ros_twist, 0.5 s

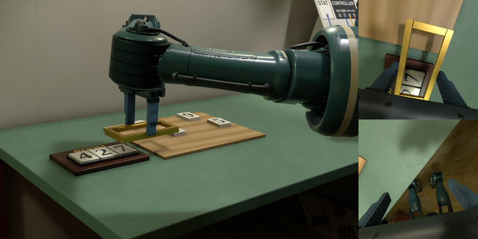R 416 4 280, 0 0 -100, 0 -100 0, 110. L 302 554 70, 0 0 -100, -77 -64 0, 72. Base. Camera -773 468 385, 96 0 -27, 1 -100 5

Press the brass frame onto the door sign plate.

right_twist: {linear: {x: 0.000, y: 0.000, z: 0.000}, angular: {x: 0.00, y: 0.00, z: 0.00}}
right_gripper: {position: 0.110}
left_twist: {linear: {x: -0.101, y: 0.140, z: -0.026}, angular: {x: 0.00, y: 0.00, z: 0.00}}
left_gripper: {position: 0.058}
cmd_vel: {linear: {x: 0.000, y: 0.000}, angular: {z: 0.000}}
